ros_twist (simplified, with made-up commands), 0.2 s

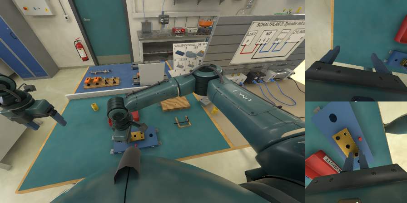R 342 61 63, 0 0 -100, -97 24 0, 16. L 410 369 151, 0 0 -100, 0 -100 0, 95. Base. Head -10 45. Camera 109 -14 519, 70 -12 -71, -17 -99 0

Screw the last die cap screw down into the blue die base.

right_twist: {linear: {x: 0.000, y: 0.000, z: 0.000}, angular: {x: 0.00, y: 0.00, z: 0.00}}
right_gripper: {position: 0.002}
left_twist: {linear: {x: 0.000, y: 0.000, z: 0.000}, angular: {x: 0.00, y: 0.00, z: 0.00}}
left_gripper: {position: 0.095}
cmd_vel: {linear: {x: 0.000, y: 0.000}, angular: {z: 0.00}}
head: {pan: 0.00, tilt: 0.00}
